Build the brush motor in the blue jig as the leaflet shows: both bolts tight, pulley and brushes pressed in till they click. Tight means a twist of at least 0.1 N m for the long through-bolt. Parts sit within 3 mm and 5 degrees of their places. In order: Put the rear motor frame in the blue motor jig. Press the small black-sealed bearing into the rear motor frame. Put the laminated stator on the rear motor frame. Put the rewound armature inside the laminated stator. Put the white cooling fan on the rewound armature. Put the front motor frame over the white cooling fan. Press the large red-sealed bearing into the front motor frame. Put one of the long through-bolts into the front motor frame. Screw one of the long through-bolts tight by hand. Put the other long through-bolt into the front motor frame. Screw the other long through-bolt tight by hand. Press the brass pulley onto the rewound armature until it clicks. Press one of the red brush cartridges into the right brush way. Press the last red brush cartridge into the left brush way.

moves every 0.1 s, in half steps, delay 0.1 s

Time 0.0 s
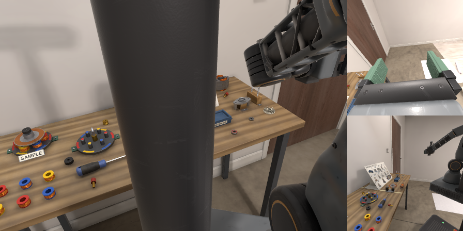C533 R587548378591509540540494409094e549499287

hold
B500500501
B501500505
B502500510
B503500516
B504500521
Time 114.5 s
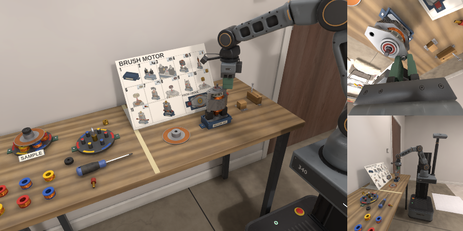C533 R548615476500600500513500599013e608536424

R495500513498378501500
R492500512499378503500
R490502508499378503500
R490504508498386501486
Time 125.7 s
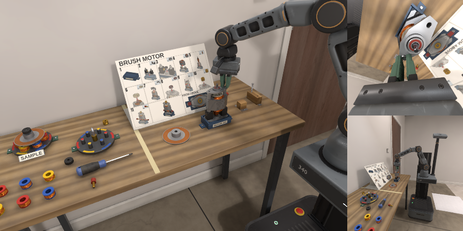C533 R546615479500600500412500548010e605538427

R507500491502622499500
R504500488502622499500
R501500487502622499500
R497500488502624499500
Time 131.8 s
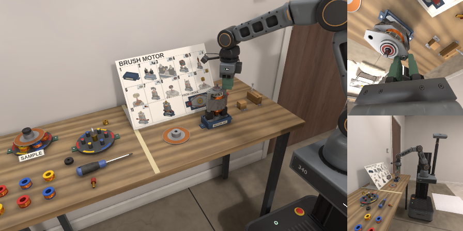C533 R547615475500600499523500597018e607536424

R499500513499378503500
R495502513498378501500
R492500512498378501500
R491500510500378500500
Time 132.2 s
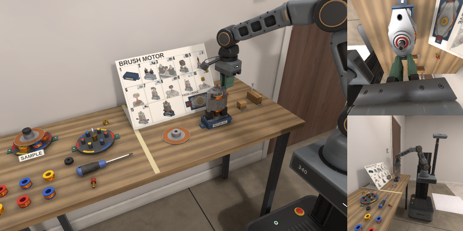C533 R547615478500600499440500580013e607537425

R490502508499386503487
R493502503499428503500
R498502501500472500500
hold
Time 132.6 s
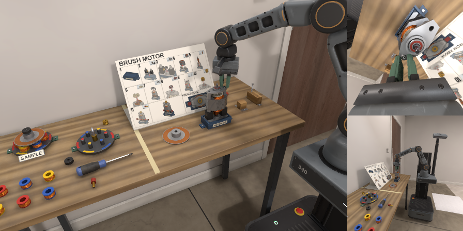C533 R545615479500600499404500527013e605538427

hold
hold
R498500501500508500500
R503500497500550500500
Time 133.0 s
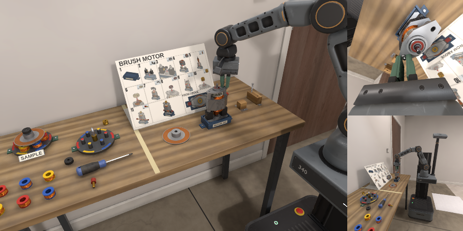C533 R545615479500600500404500527009e605538427

R508500494502594499500
R508500493502618499500
R506500489502624499500
R504500488502624499500
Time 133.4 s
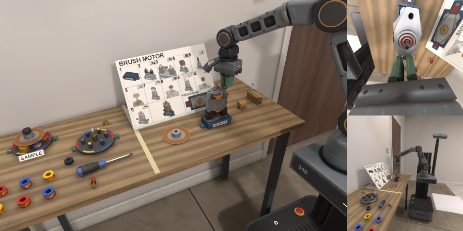C533 R547615478500600500441500581009e606537426

R501500487502622499500
R497500486502622499500
R495500487502614499510
R495500493502574499504
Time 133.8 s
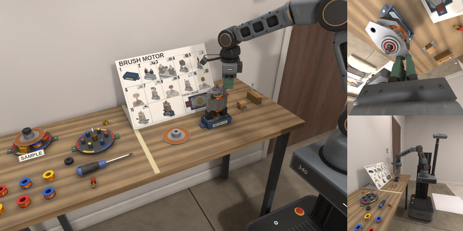C533 R548615475500600500525500597009e608536424

R497500499500522500500
R500498506498456501500
R502496510499406503500
R501498513499382503500
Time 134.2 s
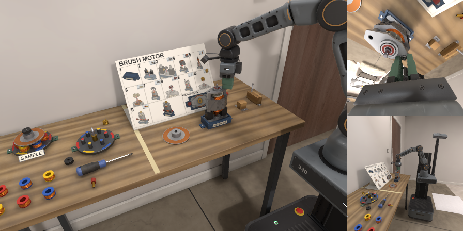C533 R547615475500600500524501597013e607536424

R499500513498378501500
R496502512500378500500
R492500512499378503500
R490502508498378501500
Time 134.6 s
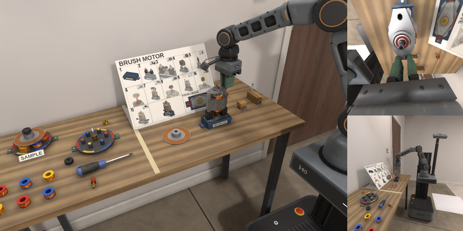C533 R547615478500600500439500580013e607537425

R490502508498386501487
R491502504500428500500
R496500502501472502500
hold
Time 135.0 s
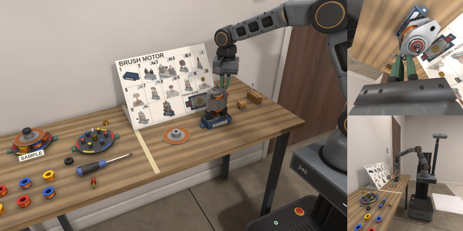C533 R545615479500600500403500526010e605538427

R500500500500510500500
R504500498500552500500
R508500494502596499500
R510500492502618499500
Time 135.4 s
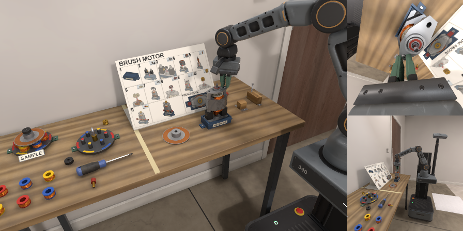C533 R546615479500600500412500548009e605538427

R506500489502624499500
R504502488502624499500
R501502487501624497500
R499502487499624498500
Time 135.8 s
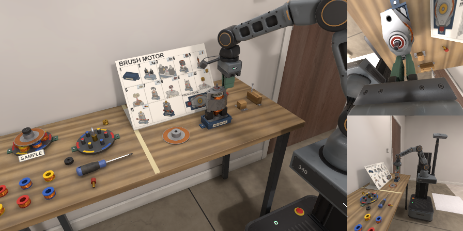C533 R548615477500600500482500598009e607537425

R497502488500616500500
R499502492502574499500
hold
hold
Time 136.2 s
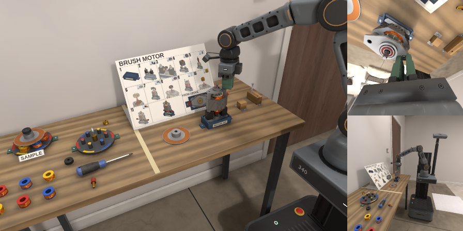C533 R547615475500600500546500589009e608536424

hold
R500502500498500501510
R500502500498500501504
hold
hold
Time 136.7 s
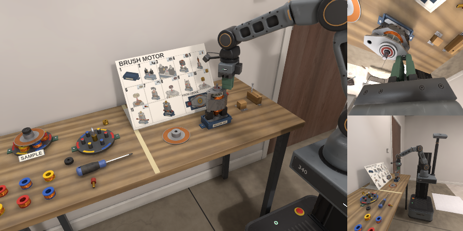C533 R547615475499600500546500589009e608536424

hold
R500500500
R502498504500474500500
R501498508500426500500
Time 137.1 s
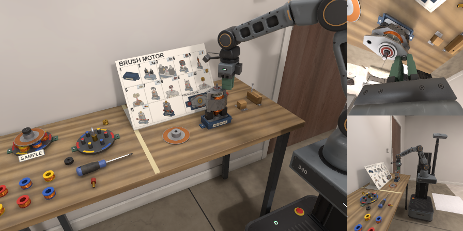C533 R547615475499600500545501590013e608536424

R501498513500390500500
R499500513498378501500
R500502511498404501487
R500502506498452501500
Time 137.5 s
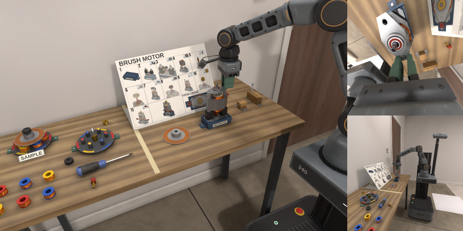C533 R547615477500600500471500596013e607537425

R501500502500488500500
R500500500
hold
R498500501
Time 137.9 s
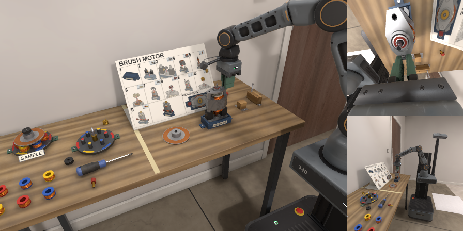C533 R547615477500600500460500591010e607537425

R499500498500528500500
R499500492502574499500
R499500487502610499500
R497500488502622499500
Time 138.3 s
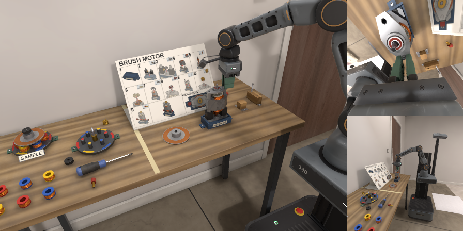C533 R548615476500600500492500600009e607537425

R498502490502598499500
R498502496500548500500
R499502498
hold
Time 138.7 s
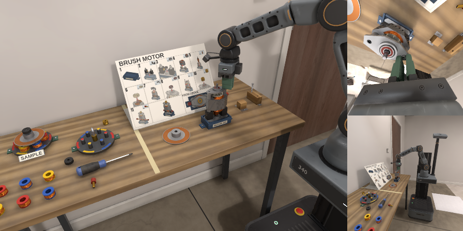C533 R547615475499600500546501589009e608536424

hold
R500502500500500500510
R500502500500500500505
hold
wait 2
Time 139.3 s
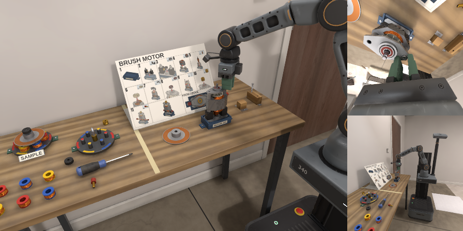C533 R547615475499600500546501589019e608536424

hold
hold
hold
R500484500
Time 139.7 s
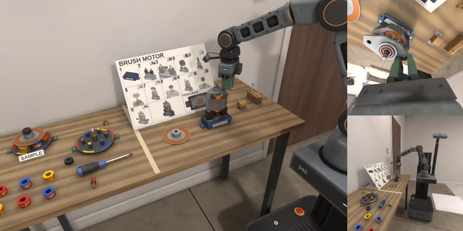C533 R547615475499600500546501589014e608536424

R501468502500498500514
R505464507500492500500
R510470513500480500500
R516482524500464500500
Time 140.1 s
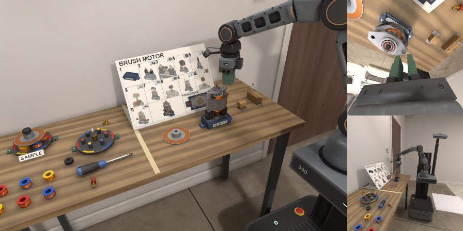C533 R548609475499600500542500591015e609535423

R524496531500452500500
R528506536498446501500
R529508538498446501500
R529508538500444500500
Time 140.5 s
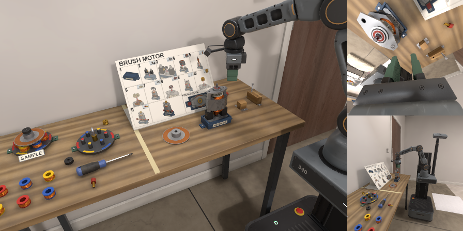C533 R553608482499600499508501600028e610536425

R528508536500444500500
R530508535500444500500
R530508535500444500500
R528508536500442500500
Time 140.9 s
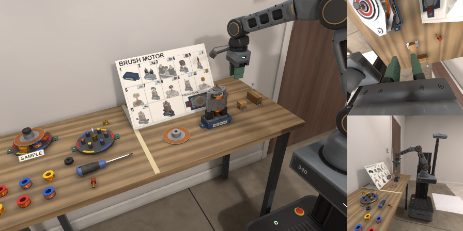C533 R559610490500600500467500595028e611536428

R528508536500442500500
R529508538500444500500
R528510536499444503500
R528512536499444503500
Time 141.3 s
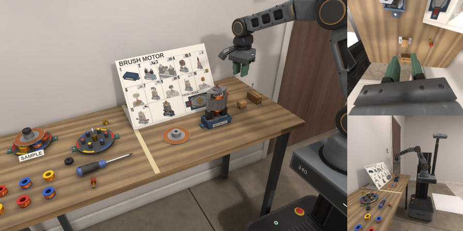C533 R565612498500600500432500573028e612538432

R528512536500444500500
R528514536500442500500
R527516534500444500500
R527518534501444502500
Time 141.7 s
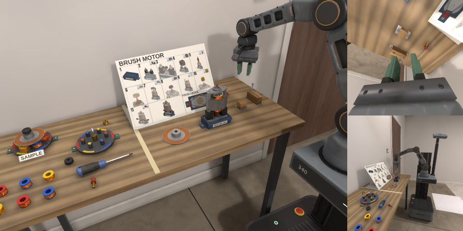C533 R571615506500600499408500539028e612540437

R527518534501444502500
R526520532500444500500
R524522533500444500500
R524524531500444500500
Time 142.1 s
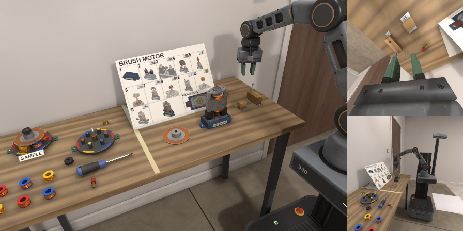C533 R577619513500600500400500499028e613542441

R524526531500444500500
R523526529500446500500
R521524526498450501500
R517518519500462500500
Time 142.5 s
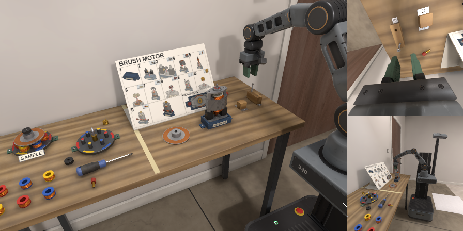C533 R582624520500600500409500459028e613546447

R510512513501474502500
R504506505501486502500
R501502502500496500500
R500500500
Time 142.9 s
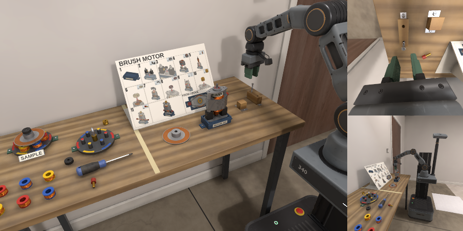C533 R584627522499600500417499444028e614548449

hold
R500502500
R502514499
R502526499
R502532499
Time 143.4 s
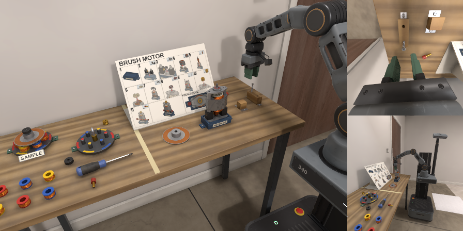C533 R584628522500600500417500445028e614548450

R501530497
R500524500
R500516500
R500510500
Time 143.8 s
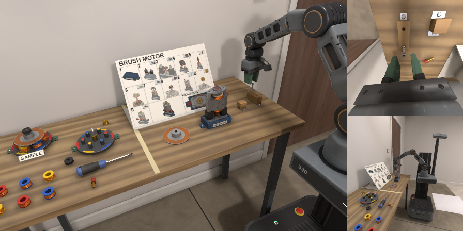C533 R584634522500600500417500445028e613550451

hold
hold
R500498500500500500472
hold
hold
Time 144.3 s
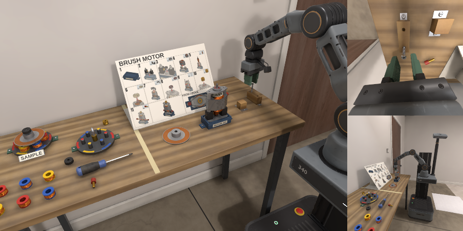C533 R584635522500600500417500445028e613550452

hold
hold
hold
hold
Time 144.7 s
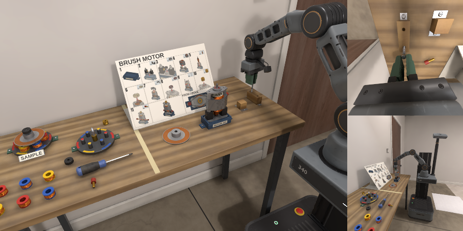C533 R584635522500600500417500445009e613550452

hold
R500484500
R500466500
R500448500
R499440498500498500500
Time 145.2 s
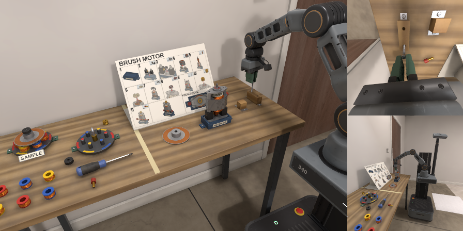C533 R584632522500600500417500445009e613549451

R497438488500486500500
R494438474500474500500
R492434460500460500500
R490426450500448500500
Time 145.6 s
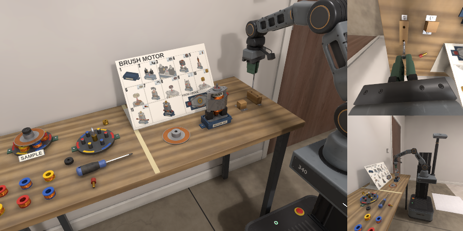C533 R583619520500600500422500437009e615544445

R490418444500442500500
R490416444498442501500
R487418443498442501500
R482422440498442501500
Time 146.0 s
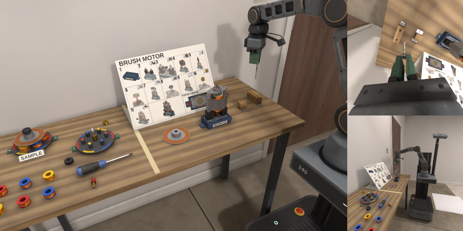C533 R581602508500600500453500412009e618537433

R473428435498442501500
R466436432499442498500
R456448429499442498500
R448460426498442501500
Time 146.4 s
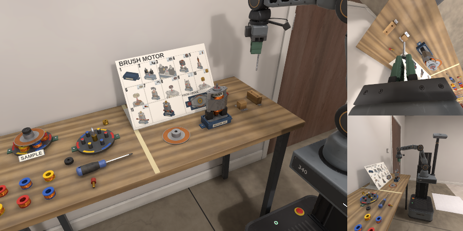C533 R576587494500600500495500400009e620532423

R440474427498442501500
R433484426498442501500
R427494428498442501500
R424500432498442501500
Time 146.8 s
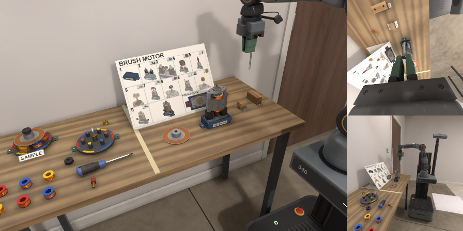C533 R564580478501600500537500407009e620531416

R421508439498440501500
R418516447500442500500
R412526465499442503500
R413534482498444501500
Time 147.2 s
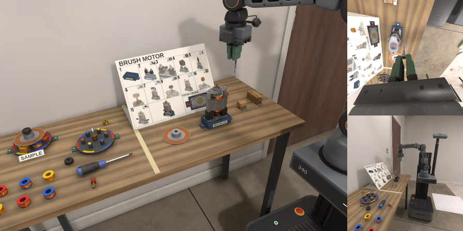C533 R547582465501600500573499432009e615532415

R424540503498450501500
R437538515499456503500
R456530518501468502500
R472520516501480502500
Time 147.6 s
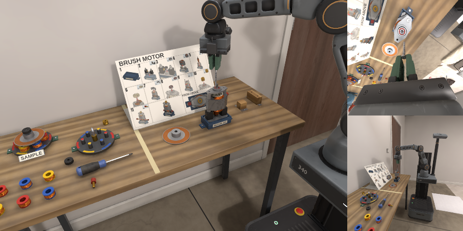C533 R531589464501600500593499464009e603537420

R487510510500490500500
R497504503500496500500
R500500500
hold
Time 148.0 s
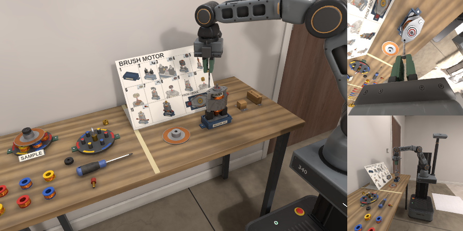C533 R527592466501600500596499474009e599539423

hold
hold
R500506500
R502512499498498501500
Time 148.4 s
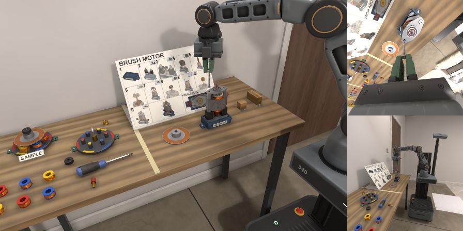C533 R527592466500600500596500473009e599539422

R502514499
R500512500
hold
hold
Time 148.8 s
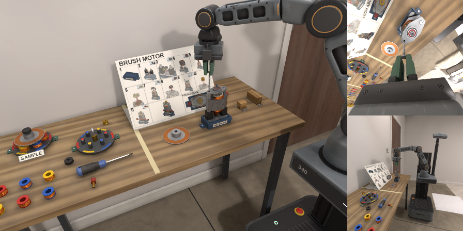C533 R527595466500600499597500474009e599539423

hold
R501504497
R501510497
R499512498
R500510500
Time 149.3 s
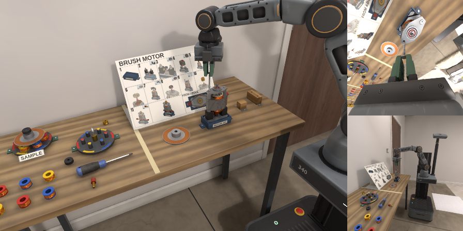C533 R527596465500600499597500474009e599539422

R500512500
hold
hold
R498502501
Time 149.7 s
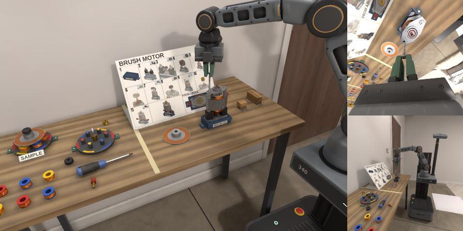C533 R527596465500600500597500474009e599539422

R498494501
R500486500
R502482499
R500488500
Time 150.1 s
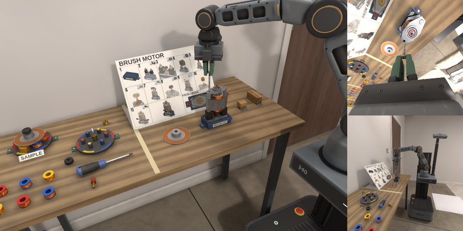C533 R527594466500600499597500474009e599539422

hold
hold
hold
R500506500
R500512500501500502500
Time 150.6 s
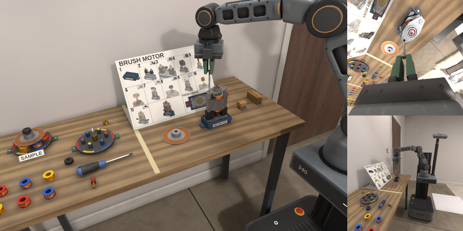C533 R527593466500600499597500474009e599539422

hold
hold
hold
hold
R501506502
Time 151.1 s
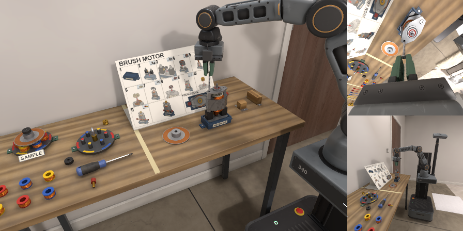C533 R527595466499600500597501474009e600539422

R501510502
R501512502
R500510500
R500508500
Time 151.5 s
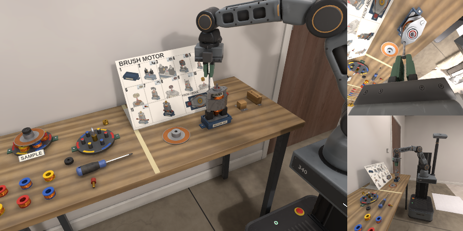C533 R527597466499600500597501474009e599539422

hold
hold
hold
R500514500
R500532500
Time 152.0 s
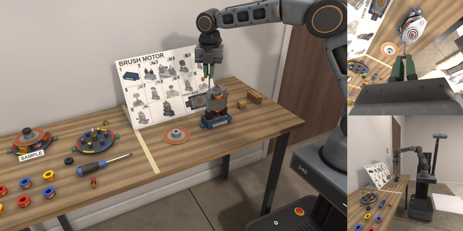C533 R527597466499600500597501474009e599539423

R500548500
R499552498
R501552497
R502544499
